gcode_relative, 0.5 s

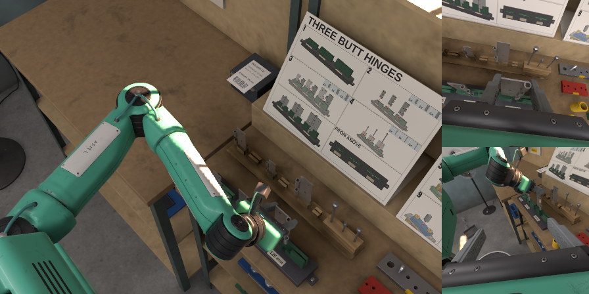R 374 -252 315, 22 90 -38, 96 -26 -5, 110. L 559 23 194, 76 4 -65, 5 -100 0, 49. Base. Camera 174 -311 1227, 32 46 -83, 77 -64 -5

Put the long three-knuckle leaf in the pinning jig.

T2 G91 G1 X-0.4 Y1.9 Z-19.4 A0.1 B0.1 C-0.5 S39.7
